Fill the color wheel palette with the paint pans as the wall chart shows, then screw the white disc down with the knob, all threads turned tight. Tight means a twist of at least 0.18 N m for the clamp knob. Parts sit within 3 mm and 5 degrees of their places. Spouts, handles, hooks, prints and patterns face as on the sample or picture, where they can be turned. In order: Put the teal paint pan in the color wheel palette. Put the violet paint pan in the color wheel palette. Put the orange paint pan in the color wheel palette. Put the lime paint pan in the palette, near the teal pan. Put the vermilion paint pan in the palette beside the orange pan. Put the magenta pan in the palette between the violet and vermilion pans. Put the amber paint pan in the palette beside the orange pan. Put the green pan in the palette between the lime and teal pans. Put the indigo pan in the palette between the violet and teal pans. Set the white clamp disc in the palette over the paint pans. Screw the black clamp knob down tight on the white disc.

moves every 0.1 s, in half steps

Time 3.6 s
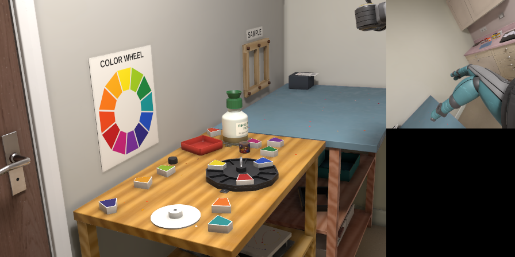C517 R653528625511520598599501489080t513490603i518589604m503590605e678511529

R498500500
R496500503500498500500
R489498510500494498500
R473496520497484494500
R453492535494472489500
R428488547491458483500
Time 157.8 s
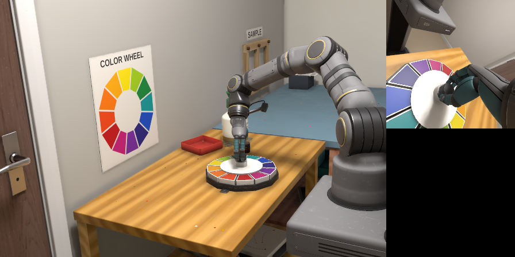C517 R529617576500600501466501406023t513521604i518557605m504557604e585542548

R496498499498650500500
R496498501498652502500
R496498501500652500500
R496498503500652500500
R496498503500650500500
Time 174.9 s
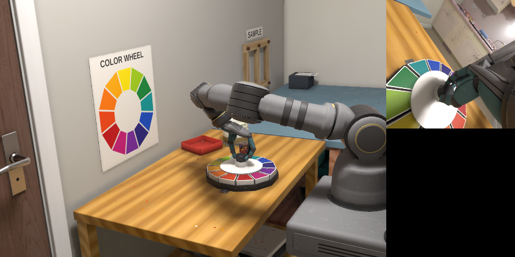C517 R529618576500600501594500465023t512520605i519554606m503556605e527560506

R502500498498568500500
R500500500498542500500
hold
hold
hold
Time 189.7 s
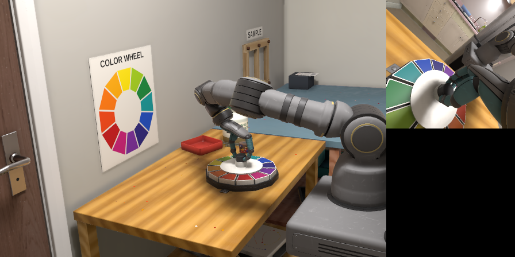C517 R529618576500600500581500441027t513518605i518558606m503557605e530559515

R500500502500426500500t499498500i500502500m500503500
R500500502500396500500t499495500i500506500m500507500
R500498502500372500500t499493499i500508499m500507500
R500498502500356500500t500495500i500506500e500456377
R500496502500350498500t500498500
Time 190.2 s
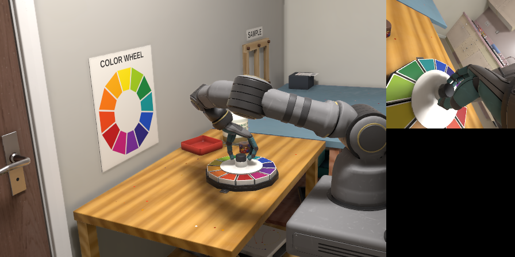C517 R529618576499600500600501506041t512512604i518565605m503565605e527555499

R500498502502348498500t500501500
R498498500502348498500
R498500500502346500500
R498500498502346500500
R500502498500348500500
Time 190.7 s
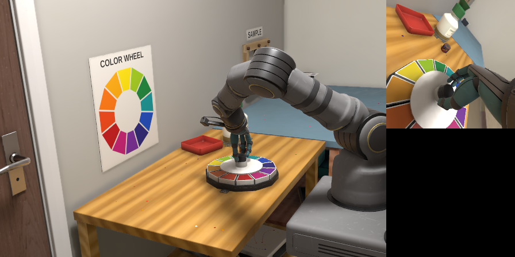C517 R529618577499600499545501589041t512512604i518566606m503565605e537537484

R500504498500354500500
R496500499502382500500
R494494501504416501500
R494490501505444503500
R496494501502458502500
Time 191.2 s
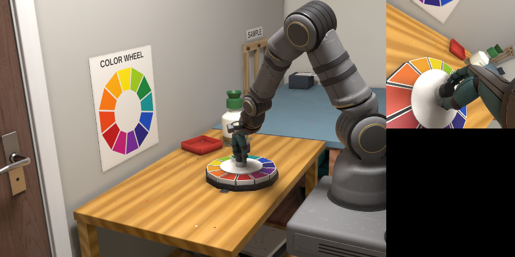C517 R529619576501600499471501596041t512512604i518566606m503565605e561518500

R498496502500464502500
R498498502500466500500
R498496502500466502500
R500496500500466502500
R500496500500464502500
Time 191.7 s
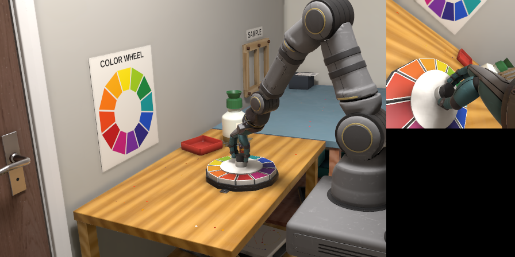C517 R528619576501600499448501586041t512512604i518566606m503565605e573515509

R500496500500464500500
R498496500500462500500
R496496501500460502500
R496496501498460502500
R496496503498460502500e568518547
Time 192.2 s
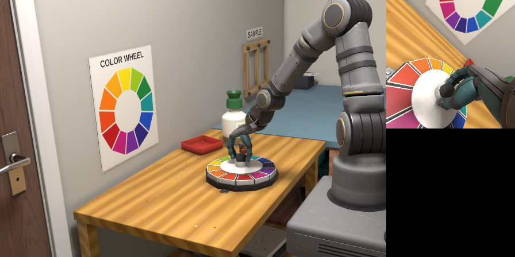C517 R528619576501600500428501569041t512512604i518566606m503565605e586516519

R498496502500460502500
R498498502500460502500
R498498500498436502500
R498498498498402502500e597576583
R500496500500374502500
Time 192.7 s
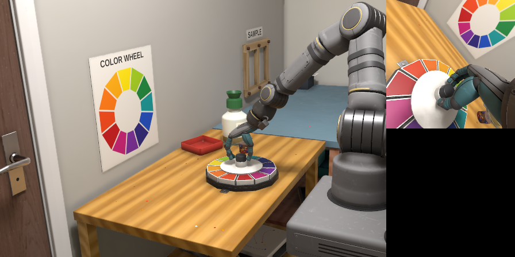C517 R528618575501600499407502537041t512512604i518566606m503565605e601523529

R502496502500358502500
R502498502500350502500
R504500501500348502500
R504502499500348500500
R506502499498348500500
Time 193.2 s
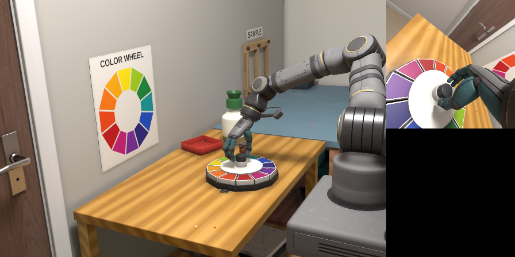C517 R528618576500600501419501442041t512512604i518566606m503565605e606545548

R504502497498348498500
R504502497498348498500
R502500498500360498500
R502498498500380498500e410532509
R500498500500406498500
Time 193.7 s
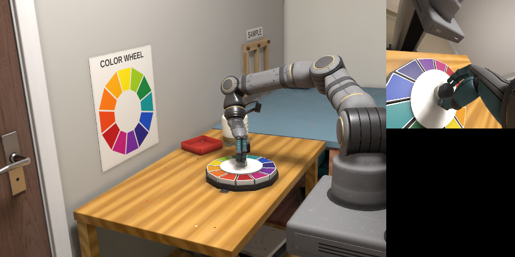C517 R529618576499600500504500400041t512512604i518566606m503565605e586556555

R500498500500432498500
R500498500500458498500
hold
hold
hold
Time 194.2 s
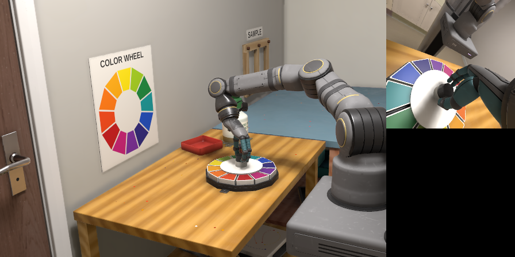C517 R529618576500600500534500406041t512512604i518566606m503565605e580558555

hold
Rt500501500i500499500m500499500
R500500498500504500500t500507500i500493500m500494500
R500500498500512500500t500512500i500488500m500488500
R500498500500524500500t500512500i500487500m500488500
R500498500500544500500t500498500i500493500m500495500
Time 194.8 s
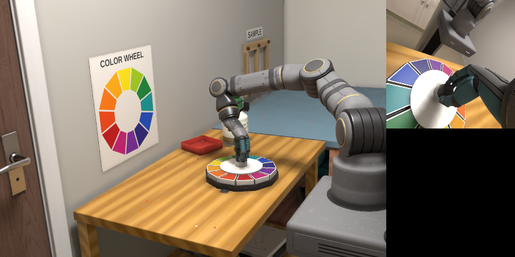C517 R529618576500600500527500404026t512518605i518557606m503556606e580558555

R500500498500566500500t501502499i500497499m501500499
R498500498500596500500t502513497i499491497m501497498
R498500500500622500500t503526492i499485494m501493497e596470490
R496498501500642500500t503528491i499483494m500492497
R496498501500650502500t502522494i499486496m500494498
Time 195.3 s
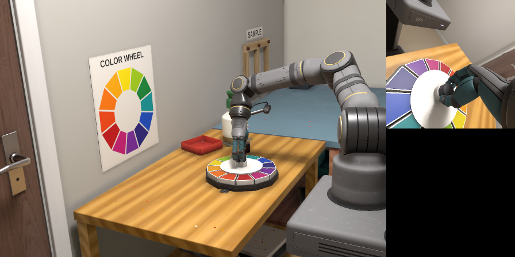C517 R529618575501600501456501410024t512519604i518555605m504556605e594553554

R496496501500654502500
R496496501498654502500
R494498503498654502500t505525492i499485494m500492497
R495498505498654502500t506523493i499487495m500493497
R497498505500654500500t507522494m500493498
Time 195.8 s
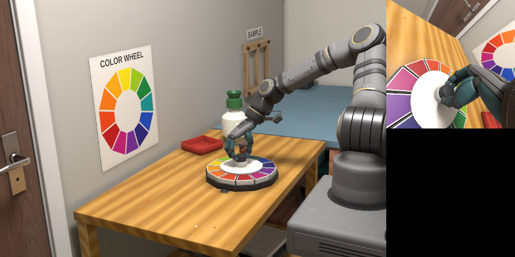C517 R528618575501600499400501493023t508519604i519554605m503556605e609536540

R499500504500648500500t509525492i498487495
R499498506502614502500t511528491i498486495m500491497
R498500500500496500500t515530489i498485494m500489496
Rt518530489
hold
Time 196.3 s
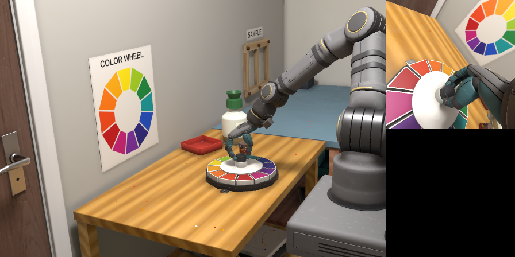C517 R528618575501600498403502526022t506519604i518553605m503556605e603525531

Rt517530489
hold
hold
R498498502500504500500t515531488
R501498506502510502500
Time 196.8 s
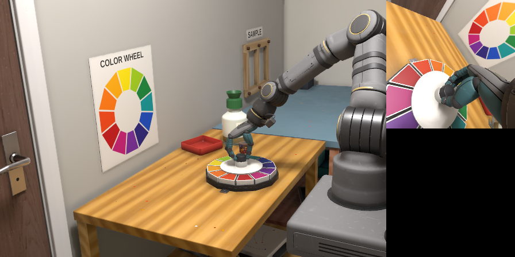C517 R528618575501600499402502522023t508519604i518553605m503556605e605527533

R501498506502520502500
R499498506502528502500t516531488
R498500500500496500500
hold
hold
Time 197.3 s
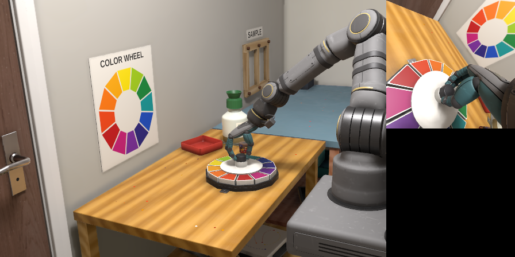C517 R528618575501600499403501523023t509519604i519553605m503556605e605527533

Rt517531488i498484494
hold
Rt512521494i499489496m500493497
R498498500t503505499i500497499m500498499
Rt500499500i500501500m500501500
R500496500t500499500m500501500
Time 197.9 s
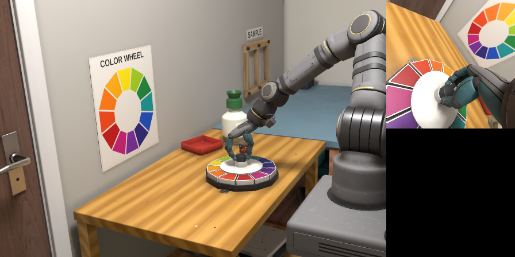C517 R528618575501600499402501522025t508517604i519554605m503557605e605527533

R500492500t501499500i500502500m500502500
R500482502t501499500i500503500m500503500
R502470500t502495500i500508500m500507500
R505458493t503490500i500514500m500512500
R512444484t503487500i499517500m500515500
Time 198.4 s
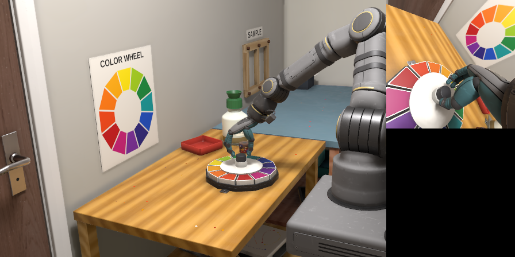C517 R528614575501600499403501523039t510512604i519563605m503564605e606525531

R520424471t502485500i499518500m500517500
R527412464t501490500
R528418459
R525434464
R518458473498500498500
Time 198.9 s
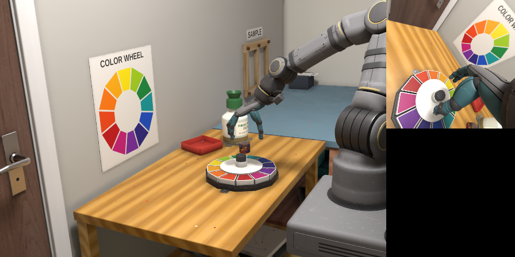C517 R533599568501600500403501523070t512498604i518580605m503581605e610519516

R511476482
R507488491
hold
hold
hold
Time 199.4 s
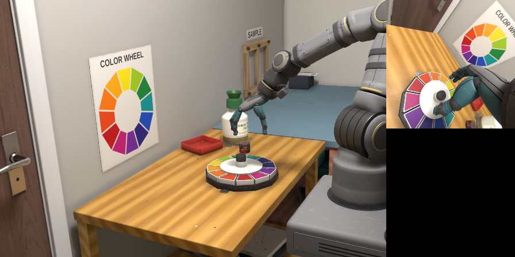C517 R535596566501600499403501523070t512498604i518580605m503581605e611518512

hold
hold
hold
hold
hold
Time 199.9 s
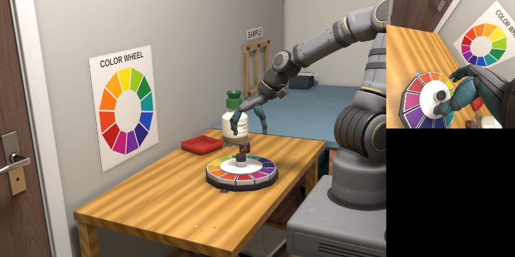C517 R535596566501600499403501523070t512498604i518580605m503581605e611518512

hold
hold
hold
hold
hold
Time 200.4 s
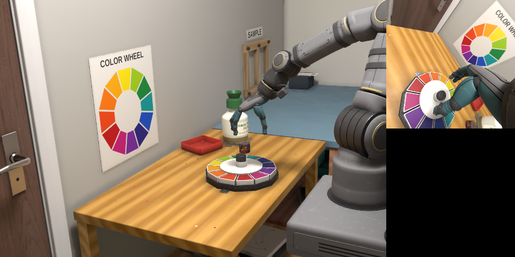C517 R535596566501600499403501523070t512498604i518580605m503581605e611518512

done
